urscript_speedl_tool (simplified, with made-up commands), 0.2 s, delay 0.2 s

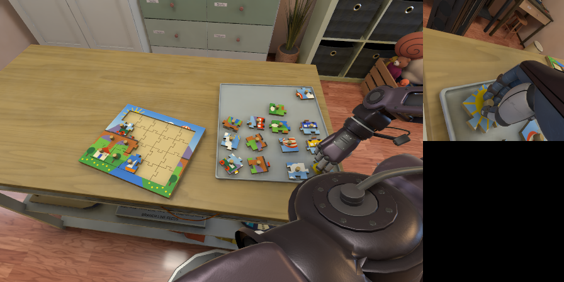R 309 505 267, 0 100 0, -82 0 -57, 5, tips 13 31 104, 20 49 105, 5 47 105, -8 34 52, -18 33 47. Base. Head -34 55. Camera 533, 0 82 57, 100 0 0

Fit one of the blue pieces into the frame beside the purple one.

speedl(in_tool([0.000, 0.001, -0.109, 0.00, 0.00, 0.00]), a=5)
rq_move(255)
set_thumb([0.000, 0.000, 0.000])
set_index([0.000, 0.000, 0.000])
set_middle([0.000, 0.000, 0.000])
set_ring([0.000, 0.005, -0.002])
set_little([0.000, 0.000, 0.000])
set_base([0.000, 0.000, 0.00])
set_head([0.00, 0.00])
